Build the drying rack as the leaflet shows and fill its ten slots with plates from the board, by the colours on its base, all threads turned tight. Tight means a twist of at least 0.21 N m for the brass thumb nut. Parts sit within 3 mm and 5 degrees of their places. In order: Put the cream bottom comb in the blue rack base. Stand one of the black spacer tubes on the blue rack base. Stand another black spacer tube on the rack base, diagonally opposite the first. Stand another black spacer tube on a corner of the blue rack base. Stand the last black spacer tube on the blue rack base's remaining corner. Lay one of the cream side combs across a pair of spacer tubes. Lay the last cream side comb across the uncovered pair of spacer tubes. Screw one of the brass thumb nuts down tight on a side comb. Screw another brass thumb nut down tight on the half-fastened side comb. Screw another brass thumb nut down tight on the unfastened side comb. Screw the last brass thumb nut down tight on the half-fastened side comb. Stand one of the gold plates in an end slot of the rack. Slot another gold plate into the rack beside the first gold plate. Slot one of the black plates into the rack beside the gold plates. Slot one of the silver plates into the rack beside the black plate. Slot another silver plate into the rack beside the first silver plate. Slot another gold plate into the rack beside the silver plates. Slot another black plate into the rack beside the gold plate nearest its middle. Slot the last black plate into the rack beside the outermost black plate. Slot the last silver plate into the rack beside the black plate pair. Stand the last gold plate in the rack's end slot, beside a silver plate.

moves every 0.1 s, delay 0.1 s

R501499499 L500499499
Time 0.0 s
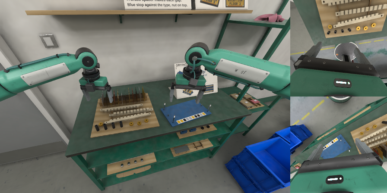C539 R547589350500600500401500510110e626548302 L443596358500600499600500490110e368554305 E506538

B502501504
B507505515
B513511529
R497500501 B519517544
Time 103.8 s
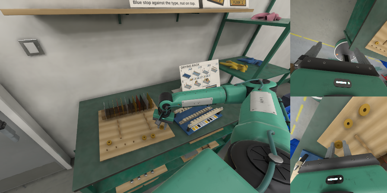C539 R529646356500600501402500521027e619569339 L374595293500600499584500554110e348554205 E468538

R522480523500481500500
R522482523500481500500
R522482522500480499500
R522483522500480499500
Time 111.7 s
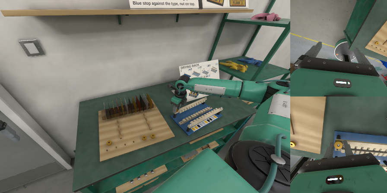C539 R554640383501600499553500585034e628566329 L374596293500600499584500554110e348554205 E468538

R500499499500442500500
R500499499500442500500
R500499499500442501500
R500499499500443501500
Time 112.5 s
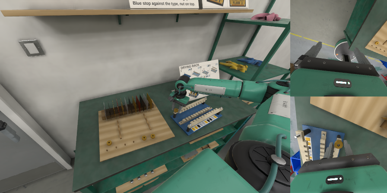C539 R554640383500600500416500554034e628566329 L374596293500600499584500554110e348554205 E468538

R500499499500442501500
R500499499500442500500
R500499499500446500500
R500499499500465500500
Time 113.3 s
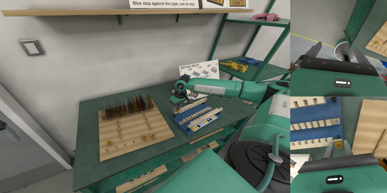C539 R554640383500600499416500446034e628566329 L374596293500600499584500554110e348554205 E468538

hold
hold
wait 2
R500499499500523500500
R500499499500547500500
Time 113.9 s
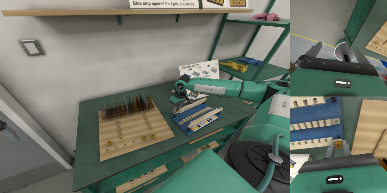C539 R554640383500600499414500448027e628566329 L374596293500600499584500554110e348554205 E468538

R500499499500557499500
R500499499500558499500
R500499499500558499500
R500499499500558499500
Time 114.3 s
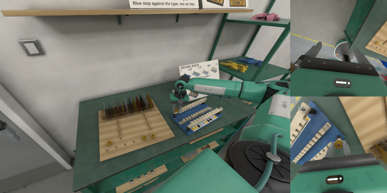C539 R554640383500600499401500516027e628567329 L374596293500600499584500554110e348554205 E468538

R500499499500558499500
R500499499500558499500
R500499499500558500500
R500499499500558500500
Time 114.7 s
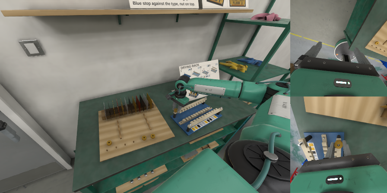C539 R554640383500600499454501589027e628567329 L374596293500600499584500554110e348554205 E468538

R500499499500558499500e498498504
R500499499500558499500
R500499499500558500500
R500499499500558500500
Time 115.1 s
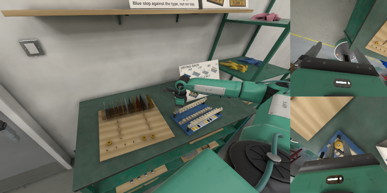C539 R554640383501600499525501597027e628566329 L374596293500600499584500554110e348554205 E468538

R500499499500558500500
R500499499500558499500
R500499499500558499500
R500499499500558500500
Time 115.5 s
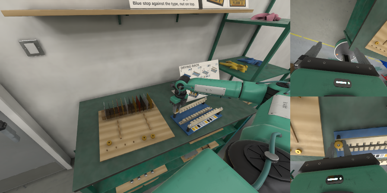C539 R554640383500600499593500537027e628567329 L374596293500600499584500554110e348554205 E468538

R500499500500558500500
R500499500500558499500
R500499500500558499500e498498504
R500499500500558499500
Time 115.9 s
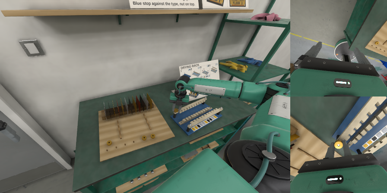C539 R554640383500600499590500456027e628567329 L374596293500600499584500554110e348554205 E468538

R500499499500558499500
R500499499500558499500
R501499499500558499500
R501499499500554500510
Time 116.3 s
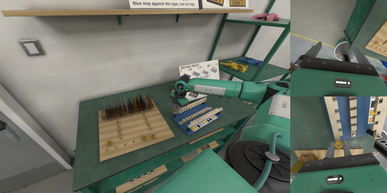C539 R554640383500600500538499407027e628567329 L374596293500600499584500554110e348554205 E468538

R501499499500535500507
R500499499499510500500
R500499499500479500500
R499499499500456500500
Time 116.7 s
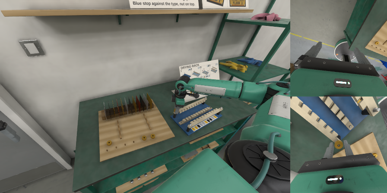C539 R554640383500600499492499400034e628567329 L374596293500600499584500554110e348554205 E468538

R500499499500444500500
R500499499500442500500
R500499499501443501500
R500498498500442501500e499497503
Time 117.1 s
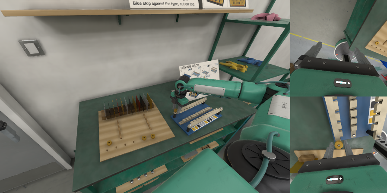C539 R554641383500600499564499424034e628567329 L374596293500600499584500554110e348554205 E468538

R500498498500442500500
R500498500501442500500
R500500499501442500500
R500499499500442501500
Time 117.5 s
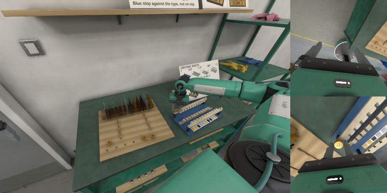C539 R554640383501600499600499496034e628567329 L374596293500600499584500554110e348554205 E468538

R500499499500442501500
R500499499500442500500
R500499499500442500500
R500499499500442501500
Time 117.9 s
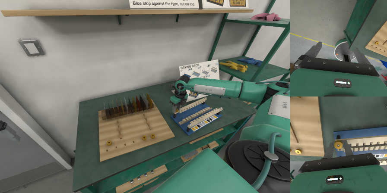C539 R554640383501600499577500564034e628567329 L374596293500600499584500554110e348554205 E468538

R500499499500442501500
R500499499500442501500
R500499499500442500500e499497503
R500499499501442500500
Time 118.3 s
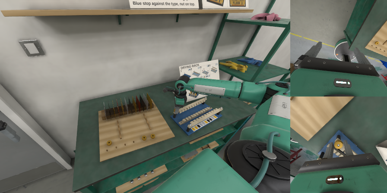C539 R554641383500600499494501600034e628567329 L374596293500600499584500554110e348554205 E468538

R500498499501442501500
R500499498500442500500
R500499499500443500500
R500499499500442500500
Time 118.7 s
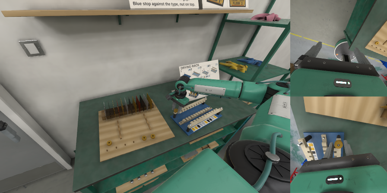C539 R554641383500600500422501563034e628567329 L374596293500600499584500554110e348554205 E468538

R500499499500442500500
R500499498500442500500
R500499499500442501500
R500499499500446501500
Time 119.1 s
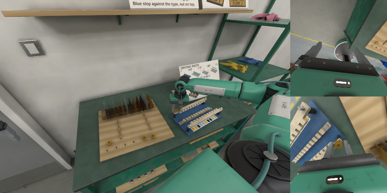C539 R554641383500600499401500484034e628567329 L374596293500600499584500554110e348554205 E468538

R500499499500466500500
R500499499500486499500
hold
R500498499500500500481
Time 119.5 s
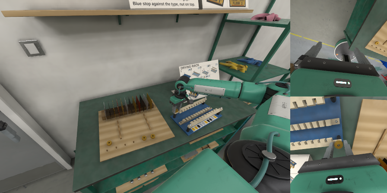C539 R554641383501600499416500446034e628567329 L374596293500600499584500554110e348554205 E468538

hold
hold
hold
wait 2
R500499499500523500500
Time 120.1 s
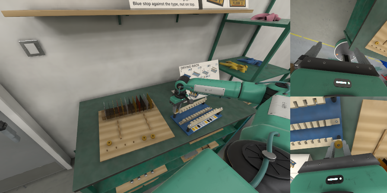C539 R554641383501600499416500446026e628567329 L374596293500600499584500554110e348554205 E468538

R500499499500547500500
R500499499500557500500e499498502
R500499499500558500500
R500499499500558499500
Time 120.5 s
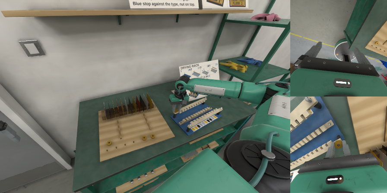C539 R554641383500600499400500495025e628567329 L374597293500600499584500554110e348554205 E468538

R500499499500558499500
R500499499500558499500
R500499499500558499500
R500499499500558499500
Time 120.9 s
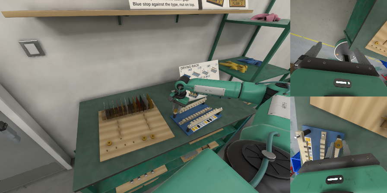C539 R554641383500600499437501578025e628567329 L374597293500600499584500554110e348554205 E468538

R500499499500558499500
R500499499500558499500
R500499499500558500500
R500499499500558500500e498498503 Le501500502
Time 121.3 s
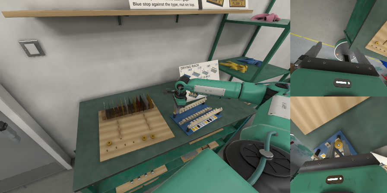C539 R554641383500600500504500600025e628568329 L374597293500600499584500554110e348554205 E468538

R500499499499558500500
R500499499499558500500
R500499499500558499500
R500499499500558499500
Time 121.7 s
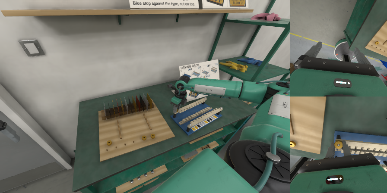C539 R554641383500600499583500555025e628567329 L374596293500600499584500554110e348553205 E468538

R500499500500558500500
R500499500500558500500
R500499500500558499500
R500499500500558499500
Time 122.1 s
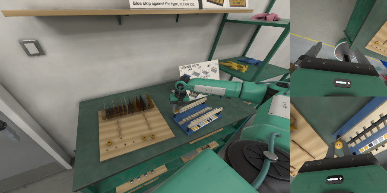C539 R554641383500600500597500476025e628567329 L374596293500600499584500554110e348553205 E468538

R500499499500558499500
R500499499500558500500e498499503
R500499499499559499500
R501499499499559499500
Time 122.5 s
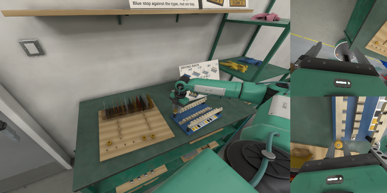C539 R554641383500600500548500412025e628567329 L374596293500600499584500554110e348553205 E468538

R501499499500554500510
R501499499500535500509
hold
R500499499
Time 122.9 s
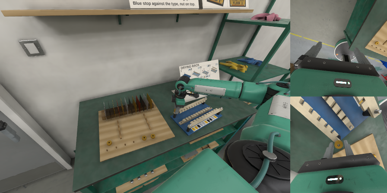C539 R554641383500600500487500401034e628567329 L374596293500600499584500554110e348553205 E468538

R499499499500496500500
R499499499500477500500
R500499499500456500500
R500499499500445500500
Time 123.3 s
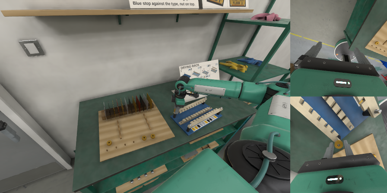C539 R554641383500600499508499400034e628567329 L374596293500600499584500554110e348553205 E468538

R500499499500442500500
R500499499500442500500e499497503
R500499499500442501500
R500498499501442501500
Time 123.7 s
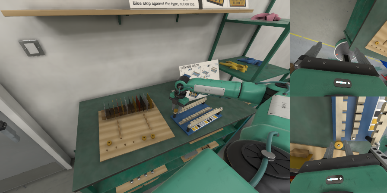C539 R554641383501600499579499439034e628567330 L374596293500600499584500554110e348553205 E468538

R501499498501442500500
R500499499500443500500
R500499499500442500500
R500499499500442501500
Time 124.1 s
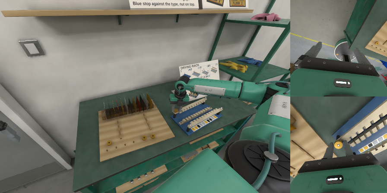C539 R554641383501600499599499517034e628567330 L374596293500600499584500554110e348553205 E468538

R500499499500442501500
R500499499500442501500
R500499499500442500500
R500499499501442500500
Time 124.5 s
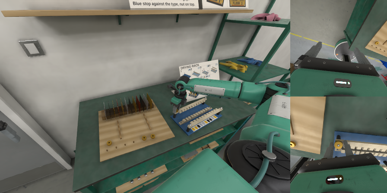C539 R554641383500600499554501584034e628567329 L374596293500600499584500554110e348553205 E468538

R500499499500442501500
R500498499500442501500e499498502
R500498499500443500500
R500499499501442500500
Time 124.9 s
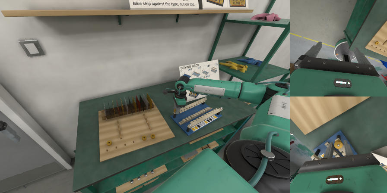C539 R554641383500600499474501596034e628567329 L374597293500600499584500554110e348553205 E468538

R500500498500442500500
R500499499500442501500
R500499499500442501500
R500499499500442500500
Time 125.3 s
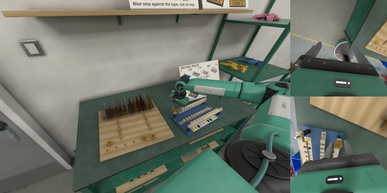C539 R554641383500600499411500545034e628567329 L374597293500600499584500554110e348553205 E468538

R500498499500442500500
R500498499500442500500
R500499499500446500500e499498503
R500499499500465500500
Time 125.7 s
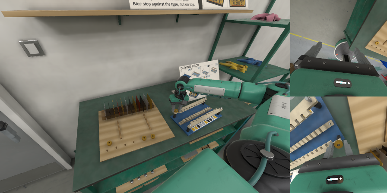C539 R554641383500600499406500465034e628567329 L374597293500600499584500554110e348553205 E468538

hold
hold
R500499498500500500481
hold
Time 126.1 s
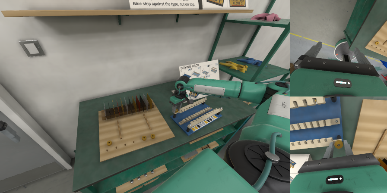C539 R554641383501600499416500446034e628567329 L374596293500600499584500554110e348553205 E468538

R500499499
hold
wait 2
R500499499500524500500
R500499499500547500500
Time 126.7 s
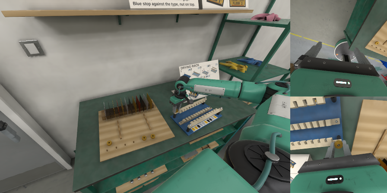C539 R554641383500600499415500448027e628567330 L374596293500600499584500554110e348553205 E468538

R500499499500557500500
R500499499500557499500
R500499499500558499500
R500499499500559499500
